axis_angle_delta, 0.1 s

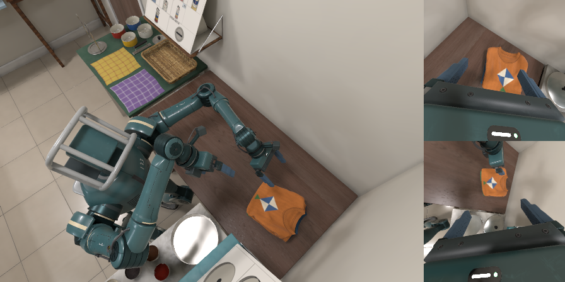R 428 76 421, 55 15 -82, 83 -3 55, 110. L 630 218 229, 71 -18 -68, -20 -98 5, 110. Base. Camera 542 -180 1143, -20 44 -88, 94 33 -5

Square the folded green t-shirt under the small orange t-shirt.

right position: 0.0 0.0 0.0
left position: -1.7 -0.9 1.2; rotation: 0.96 -0.27 0.00 1.1
base: 0.0 0.0 0.0
